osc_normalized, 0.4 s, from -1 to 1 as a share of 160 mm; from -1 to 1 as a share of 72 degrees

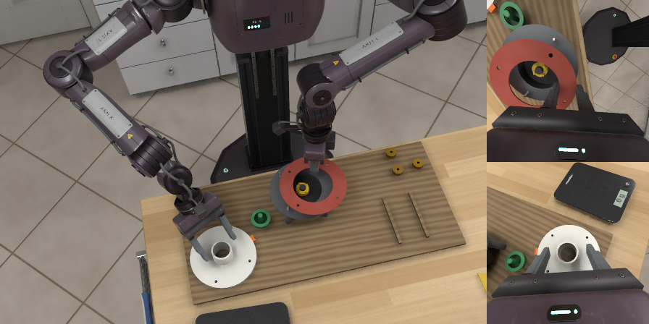R 574 -228 80, 52 31 -80, 50 -86 0, 72. L 415 47 117, -1 0 -100, -95 31 1, 32. Base. Camera 1159 -160 1366, -53 2 -85, 17 98 -8

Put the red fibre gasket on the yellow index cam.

[0.000, 0.000, 0.000, 0.000, 0.000, 0.000, -0.31, -0.058, -0.127, -0.026, 0.000, 0.000, 0.000, 0.59, 0.000, 0.000, 0.000]
